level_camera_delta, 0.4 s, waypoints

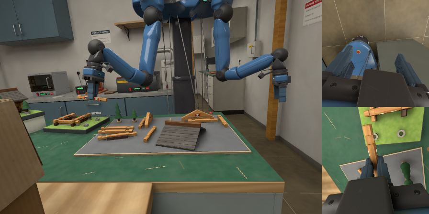R -323 115 774, -17 97 -19, 24 23 94, 13. L 622 214 901, 6 100 -6, -36 -4 -93, 94. Base. Camera 271, -2 23 97, 100 7 0

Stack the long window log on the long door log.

R413492557505503505487 L500500500 B500500500
